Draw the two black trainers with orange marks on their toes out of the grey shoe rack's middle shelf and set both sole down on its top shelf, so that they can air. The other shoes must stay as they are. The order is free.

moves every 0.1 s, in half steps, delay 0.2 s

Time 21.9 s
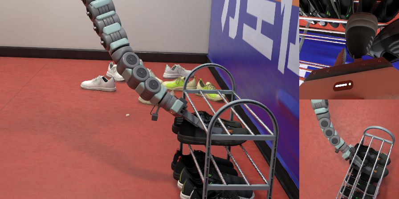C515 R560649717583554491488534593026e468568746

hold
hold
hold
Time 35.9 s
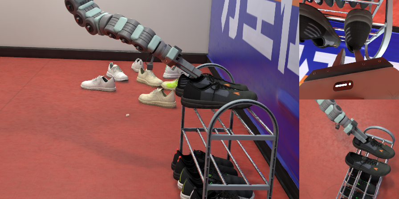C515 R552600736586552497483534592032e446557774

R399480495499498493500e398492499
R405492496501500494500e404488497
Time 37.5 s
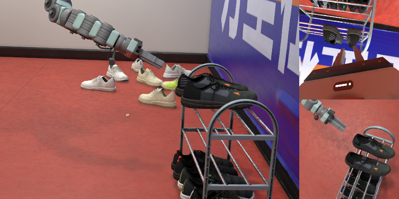C515 R517592735590544497485536592032e411551775

hold
hold
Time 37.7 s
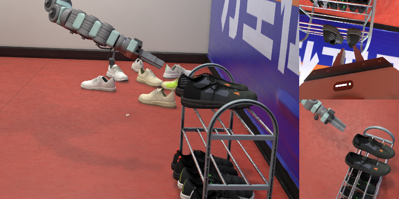C515 R517592735590544497485536592032e411551775

done
